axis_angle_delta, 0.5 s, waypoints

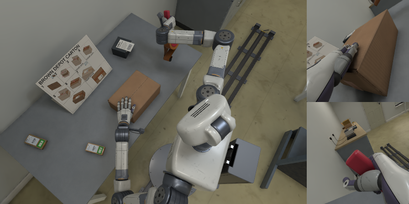R 475 -702 318, 67 -59 -45, -64 -76 3, 0, tips 39 31 123, 19 34 76, 5 32 75, -9 27 72, -19 28 73. L 446 -113 65, 16 -32 -93, -39 85 -36, 30, tips 56 -104 74, 27 -144 97, 5 -153 102, -18 -145 97, -40 -123 85. Base. Camera 167 217 1227, 14 -37 -92, -91 -40 3

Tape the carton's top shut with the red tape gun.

right position: 0.0 0.0 -0.5; rotation: 0.67 0.73 -0.14 0.6; thumb: 0.0 0.1 0.0; index: 0.0 0.0 -0.2; middle: 0.0 0.1 -0.4; ring: -0.1 0.1 -0.5; little: 0.3 0.0 -0.4
left position: -0.2 0.2 -1.0; rotation: 0.87 0.48 -0.08 2.9; gripper: 1.4; thumb: 0.0 0.0 0.0; index: 0.0 0.3 0.3; middle: 0.3 1.5 1.4; ring: -0.1 0.0 0.0; little: 0.0 0.0 0.0
base: 0.0 0.0 0.0
